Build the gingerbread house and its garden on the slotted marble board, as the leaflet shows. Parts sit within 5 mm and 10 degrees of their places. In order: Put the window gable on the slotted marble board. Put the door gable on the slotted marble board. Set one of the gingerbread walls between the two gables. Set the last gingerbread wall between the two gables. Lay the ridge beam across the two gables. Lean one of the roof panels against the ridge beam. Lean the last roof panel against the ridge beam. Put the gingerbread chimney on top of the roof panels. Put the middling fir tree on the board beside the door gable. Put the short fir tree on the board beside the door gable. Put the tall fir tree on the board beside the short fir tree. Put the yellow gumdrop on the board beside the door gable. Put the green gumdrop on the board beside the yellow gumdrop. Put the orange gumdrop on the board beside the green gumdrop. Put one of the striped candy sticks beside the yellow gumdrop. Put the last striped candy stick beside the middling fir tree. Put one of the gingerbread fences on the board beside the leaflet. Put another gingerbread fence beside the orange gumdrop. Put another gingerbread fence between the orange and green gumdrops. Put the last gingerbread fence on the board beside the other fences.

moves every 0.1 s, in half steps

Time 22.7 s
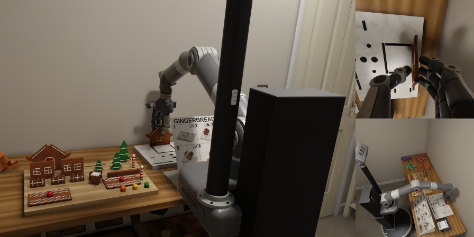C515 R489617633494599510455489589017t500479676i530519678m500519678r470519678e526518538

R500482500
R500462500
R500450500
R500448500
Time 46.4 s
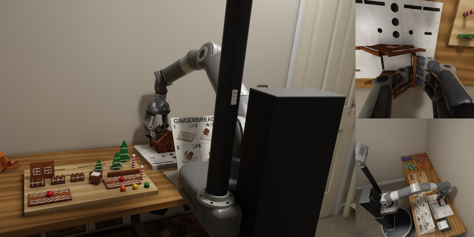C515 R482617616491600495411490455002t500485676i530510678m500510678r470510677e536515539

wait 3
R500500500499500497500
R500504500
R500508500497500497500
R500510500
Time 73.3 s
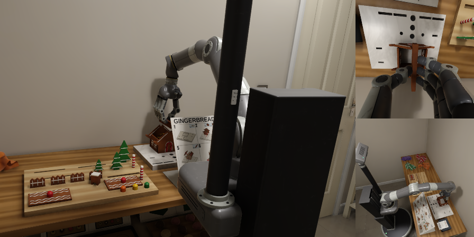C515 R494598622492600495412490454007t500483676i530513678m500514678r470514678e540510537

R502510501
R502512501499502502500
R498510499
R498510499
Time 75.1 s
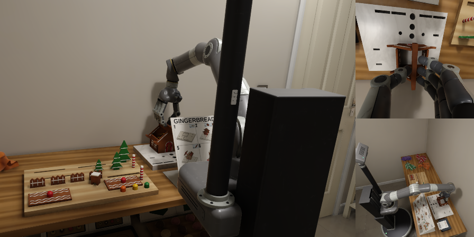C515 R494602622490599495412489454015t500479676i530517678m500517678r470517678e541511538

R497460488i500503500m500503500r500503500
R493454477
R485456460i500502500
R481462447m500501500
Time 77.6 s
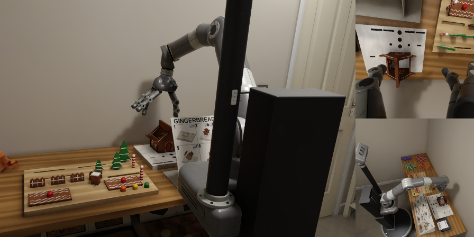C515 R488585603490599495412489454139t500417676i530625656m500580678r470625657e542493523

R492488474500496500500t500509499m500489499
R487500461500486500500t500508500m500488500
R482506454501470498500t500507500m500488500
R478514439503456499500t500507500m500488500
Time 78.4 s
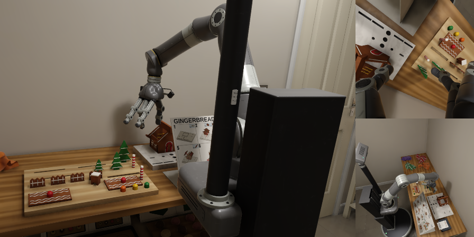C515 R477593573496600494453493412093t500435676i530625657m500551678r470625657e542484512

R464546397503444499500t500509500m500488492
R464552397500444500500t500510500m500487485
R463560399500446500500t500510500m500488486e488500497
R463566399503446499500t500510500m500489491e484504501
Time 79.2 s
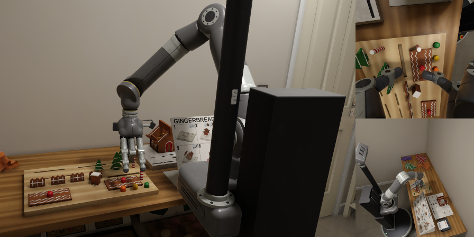C515 R462620530502600497534496406042t500461664i530625657m500527660r470625657e533486511

R482548443502468501500t500510491
R488542459501482503500t500507496
R492536474t500505499
R496524489t500494504i500499500m500498499r500499501
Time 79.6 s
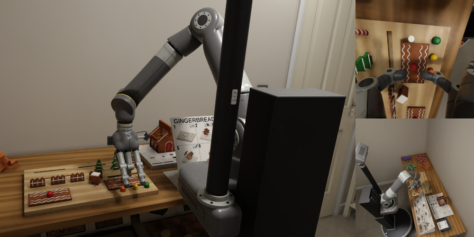C515 R459629522501600498545497411032t500470657i530625657m500525660r470625657e526489512

R498510495t500503501i500499500m500500501r500499500
R501502498500500500500t500503500i500501499m500501500
Rm500501500r500501499
hold
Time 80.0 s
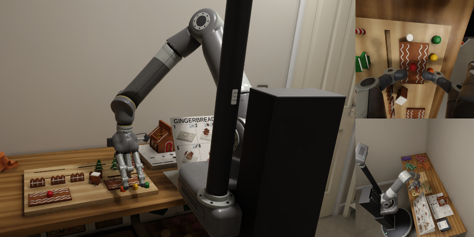C515 R459630522501600498545497411031t500471658i530625656m500526660r470625657e525490513

R499506502
R501520503500502500500
R501530503
R501528503
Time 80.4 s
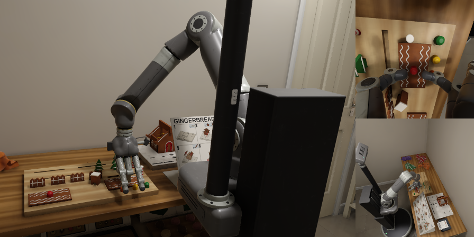C515 R459635522501600497544497410031t500472658i530625656m500526660r470625657e524492514

R500516500
hold
hold
Rt500503499m500496500
Rt500504499m500495500
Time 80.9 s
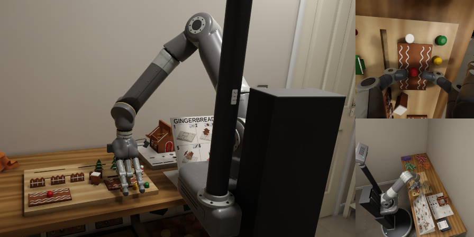C515 R459636522501600498545497410030t500472658i530625656m500525660r470625657e523493515

Rt500504500
Rt500504500m500495500
Rm500495500
Rt500503500m500495500
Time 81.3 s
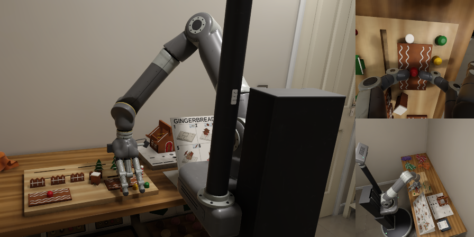C515 R459636522501600498544497410019t500476658i530625656m500519660r470625657e523493515

Rt500504500m500495500
Rt500504500m500495500
Rt500500499m500499500
R500502500t500501498i500498502m500497498r500498502
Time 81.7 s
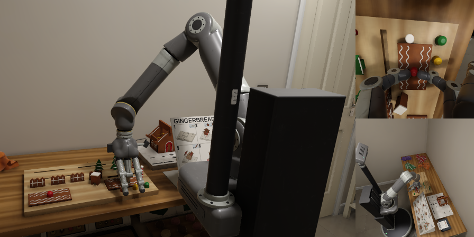C515 R459636522501600498544497410014t500478658i530625656m500515660r470625657e523493515

Rt500502498i500494505m500496497r500494505
Rt500503499i500493506m500495498r500493506
Ri500493505r500493506
Rt500503499i500493505r500493505
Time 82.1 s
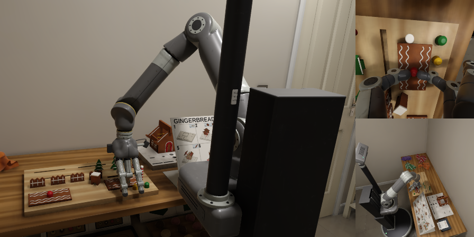C515 R459636522501600498544497410013t500479658i530617663m500515660r470618663e523493515

Ri500493505
R500498500i500494504r500497502
R500484500r500496503
R500464500
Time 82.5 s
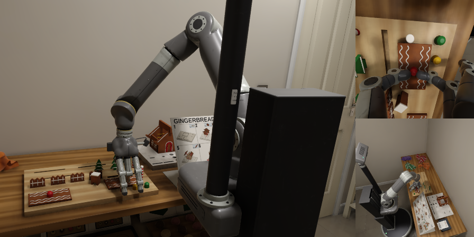C515 R459634522501600498544497410012t500479658i530610668m500514660r470612667e523492515

R500442500t500504499i500498501m500495498r500496502
R502426501i500497502m500494497r500497502
R503422508t500505498i500495503m500493497r500496502
R504426520t500506497i500494504m500492496r500494504
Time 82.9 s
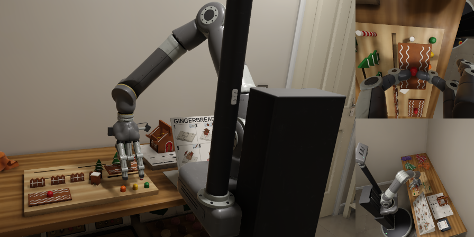C515 R459618524501600498544498410011t500479658i530607670m500514660r470607670e530485509

R507432536503510499500i500493504m500491496r500493504
R513440552509520500500i500493504m500490495r500493504
R518446566515534500500t500506497i500493504
R519452577522546501500i500494503r500495502
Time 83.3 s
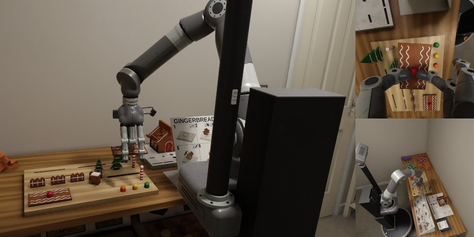C515 R463605536501600506526506404011t500480658i530598675m500514660r470600674e536479502

R521456589524552500500
R523460599524552500500r500496501
R526466607526552501500
R525470608526552501500
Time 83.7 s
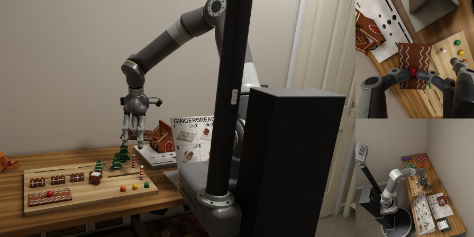C515 R468596559506597523485524404011t500479658i530596676m500514660r470595676e536477498

R525476608524552496500
R523482608524552491500
R522492609522552486500
R522498609521552483500
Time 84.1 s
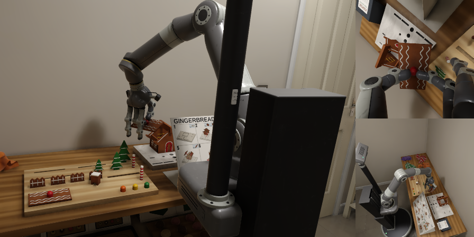C515 R474593583525591533452541422011t500479658i530596676m500514660r470595676e528483505

R521504607521550483500
R519508601521550483500
R517514583519548482500
R512520565518542484500
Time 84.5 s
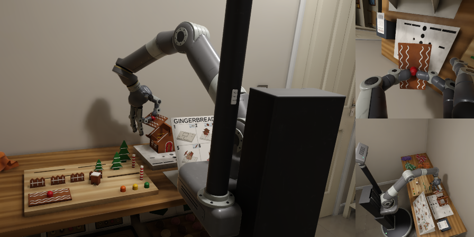C515 R479594604547583531433556451011t500479658i530596676m500514660r470595676e513499516

R509528553514532489500
R509538546508520493500
R511552543504510495500
R507562532
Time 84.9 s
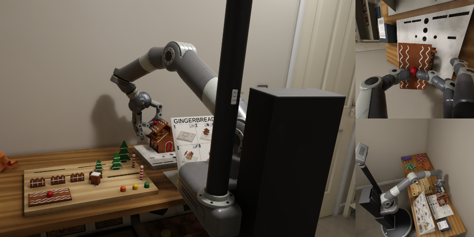C515 R481604614555579527430562464011t500479658i530596676m500514660r470595676e505516524

R503556517
R502542505
R500522500502498501500
hold
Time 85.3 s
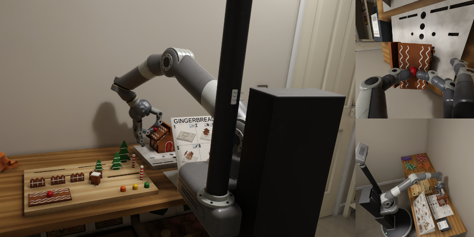C515 R481612615555578528430562464011t500479658i530596676m500514660r470595676e503521527

hold
hold
R502500501
R502502501500502496500
R503504499499502493500
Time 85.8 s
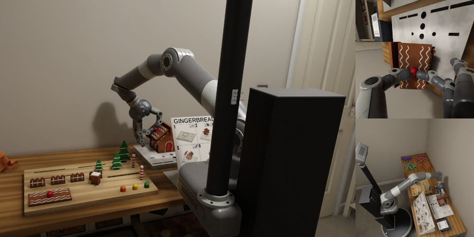C515 R481612615556578528431563464011t500479658i530596676m500514660r470595676e503522527

R503508499
R505506503
R509506504
R505506503
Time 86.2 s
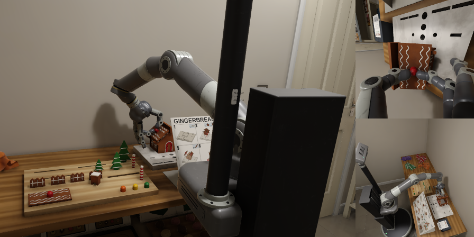C515 R483613616558577528432564464011t500479658i530596676m500514660r470595676e502523527

hold
hold
hold
R500498500t500504498m500494497
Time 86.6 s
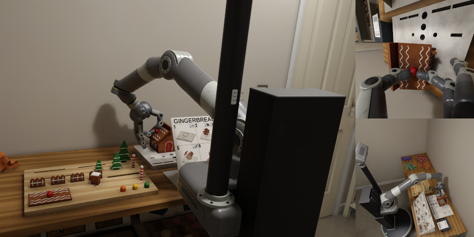C515 R483614616558577528432564464011t500480658i530596676m500514660r470595676e502523527

Rt500501500m500499500
R498498499t500499500m500501500
R498496499t500497500m500503500
R491488496t500495500m500504500
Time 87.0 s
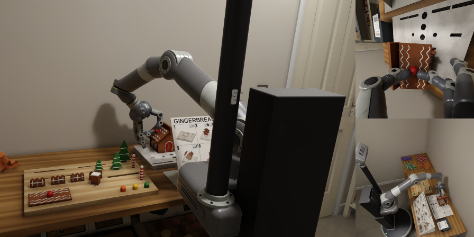C515 R482613615558577528432564464014t500478658i530596676m500515660r470595676e502523527

R486476491t500493500i500505497m500508500r500505498
R488466492i500516491m500510500r500517491
R495460497i500517490r500520489
R497460497i500516490r500516490
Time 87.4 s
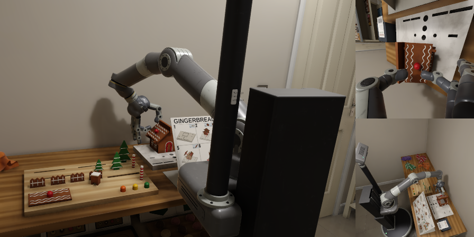C515 R480605614558577528432564464029t500472658i530611667m500525660r470612667e502521525

R492464490i500513491r500513491
R477472474501500503500i500510492r500510492
R459480459501500507500i500507494
R442490440500498513500r500502498e502468477
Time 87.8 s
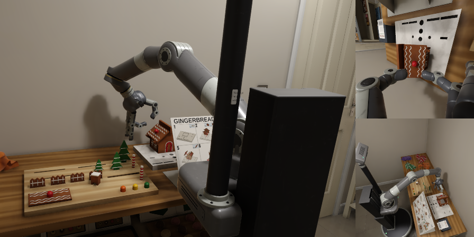C515 R475600609555578528430562464031t500472658i530622659m500526661r470621660e501516521

R431498426499498517500t500501500r500505496e505464474
R424502416498498519500
R419502414500498520500i500501499r500503497
R418506411500498520500
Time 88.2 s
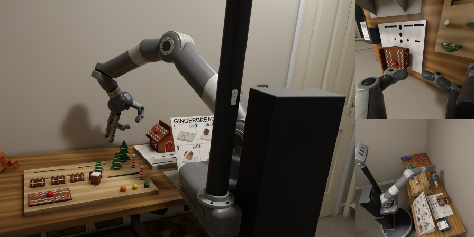C515 R455601589542586530422551463030t500472658i530624657m500526661r470625657e501508515

R419506409497498521500
R424508407498498519500
R427512405500498520500
R431516402500498520500
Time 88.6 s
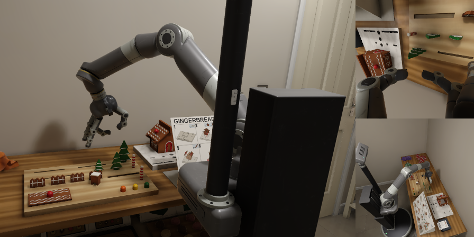C515 R438603568528591530416539462030t500472658i530625657m500526661r470625657e500503507

R435518402498496519500
R438520401498496519500
R441522398498498519500e499484478
R447526396500498520500e498486479
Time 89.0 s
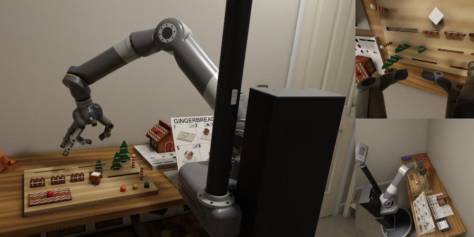C515 R424608545515594530412527460030t500472658i530625657m500526661r470625657e498499501

R449528395500496520500e497488474
R455532393498496519500
R456534389498498519500
R459534393498498519500
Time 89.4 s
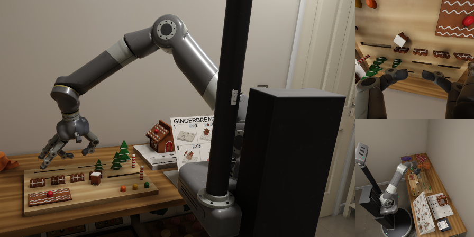C515 R413616521501595530410514458030t500472658i530625657m500526661r470625657e496497494

R459534393498496519500
R461534394500496520500
R463534395501496518500
R468534408500498515500
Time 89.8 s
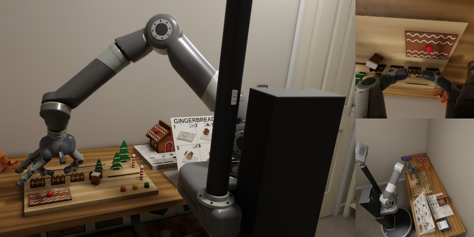C515 R404623498488595530410502456030t500472658i530625657m500526661r470625657e491498486

R474534428499498513500
R483532455498498508500
R491526476
R497514492
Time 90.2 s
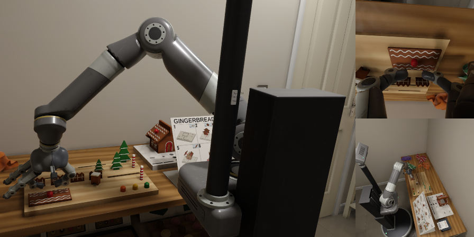C515 R401629489483594530410498456030t500472658i530625657m500526661r470625657e487501481

R499504497
hold
hold
R502514501
R502528501
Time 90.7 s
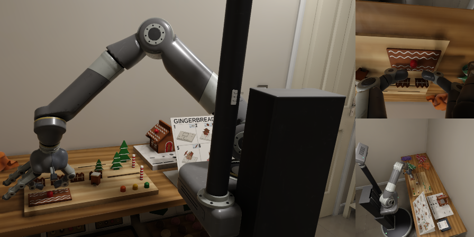C515 R401631489483594529410498456030t500472658i530625657m500526661r470625657e486501481

R500530500
R498522499
R500512500
R502502501
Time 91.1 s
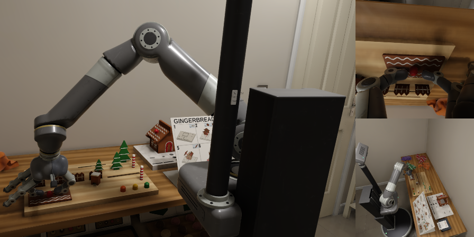C515 R400636489483594529410498456030t500472658i530625657m500526661r470625657e484504480

hold
Rt500504500m500495500
Rt500505500
Rm500494500
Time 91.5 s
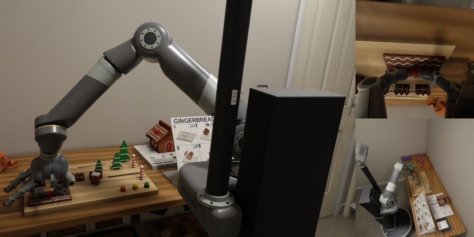C515 R401636489483594529410498456024t500475658i530625657m500523661r470625657e484504480

Rt500503500m500494500
Rt500503500m500494500
Rt500503499m500494499
Rt500504499m500494499
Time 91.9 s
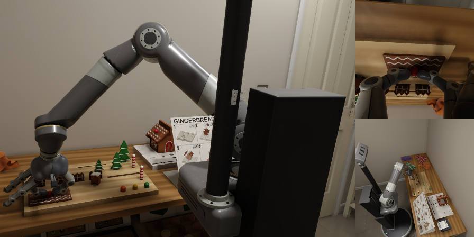C515 R401636489483594529410498456015t500478658i530625657m500516661r470625657e484504480

Rt500500499m500498499
Rt500502498i500497503m500496497r500496503
Rt500504497i500494505m500493495r500493506
Ri500493506m500493496r500492506
Rt500503499i500492506m500496499r500492506
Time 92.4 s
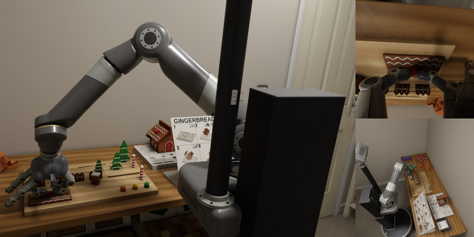C515 R400636489483594529410498456012t500479657i530621660m500514659r470620661e484504480

Ri500492506r500492506
Ri500492505
Ri500494504r500495504
hold
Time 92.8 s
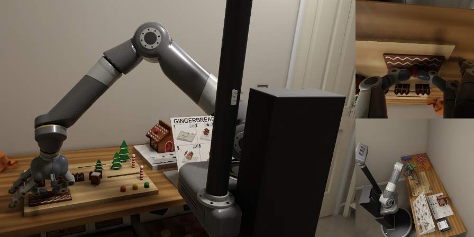C515 R401636489483594529410498456012t500479658i530610667m500514660r470611668e484504480

hold
R500486500
R502470501
R507464508t500503499m500495498
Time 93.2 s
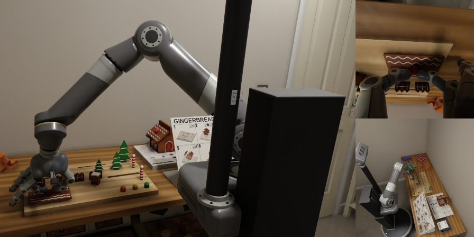C515 R400634489483594529410498456012t500479658i530609668m500514660r470609669e485502480

R514466517500502500500t500504498i500498502m500494497r500499500
R525462536496510500500t500505498i500496503m500493497r500498501
R539458553492518498500i500493504m500492497r500496502
R553452575487524499500t500506497m500491496r500493504
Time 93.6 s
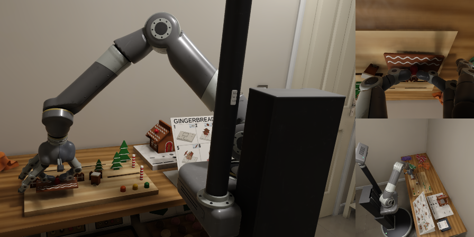C515 R406625496485595528407496462011t500480658i530605671m500514660r470607670e492496484

R563446589486528498500i500494503r500492504
R569444594486530498500i500494503m500490495r500493504
R569444594486530498500i500494503r500494503
R569444594486530498500
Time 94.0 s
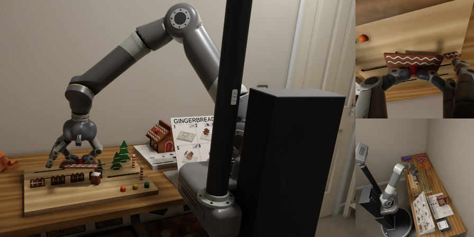C515 R421613516491597520402494484011t500479658i530598675m500514660r470598675e507488493

R570444596486530498500
R570446596486530498500
R570450596486530498500e556488532
R572454597486530498500i500498501r500498501
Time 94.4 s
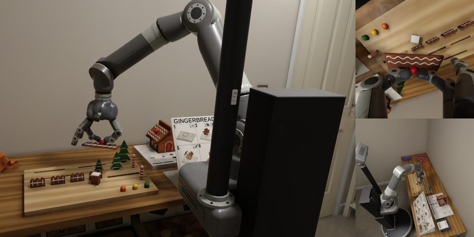C515 R437601536495599512400494507011t500479658i530596676m500514660r470596676e521483499

R573458600486530498500
R574460598486530498500
R573464600487530500500
R575468601488530503500
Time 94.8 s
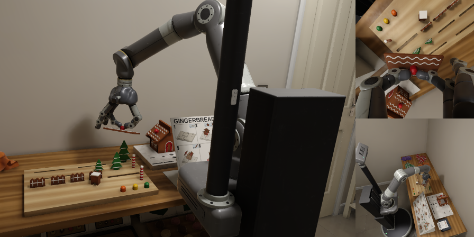C515 R453592558497600502405496530011t500479658i530595676m500514660r470595676e530483505

R576472602489532506500
R578478602488532508500
R578482602489530510500
R578486602489530510500
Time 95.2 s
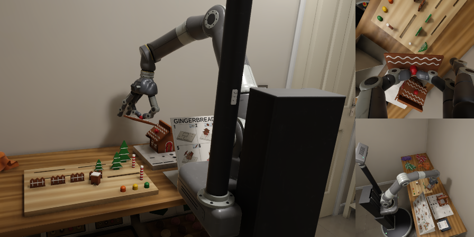C515 R470586581490599494415495552011t500479658i530595676m500514660r470595676e538486514

R579490601490532508500
R578494602490532508500
R578498602489532510500
R578504602488536512500
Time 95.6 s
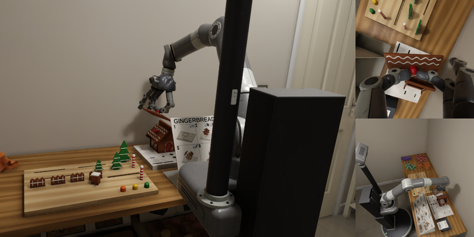C515 R487585603481597488431495572011t500479658i530595676m500514660r470595676e545495526

R576510597488538512500
R565522583489536510500
R554534569491530509500
R543550555495516506500
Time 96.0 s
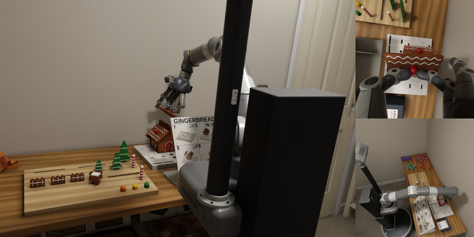C515 R502589622469594486453498588011t500479658i530595676m500514660r470595676e550509538

R536566545499506502500
R522578532
R513578519
R507564510
